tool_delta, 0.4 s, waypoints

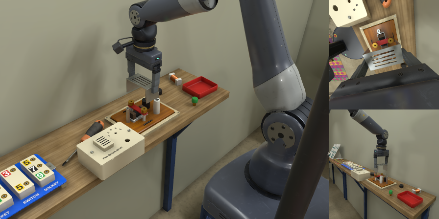R -44 580 977, -1 100 0, -73 -1 68, 92. Base. Camera 720, 2 57 82, 100 -4 0

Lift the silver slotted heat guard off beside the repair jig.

R421499495500500500490 B500500500
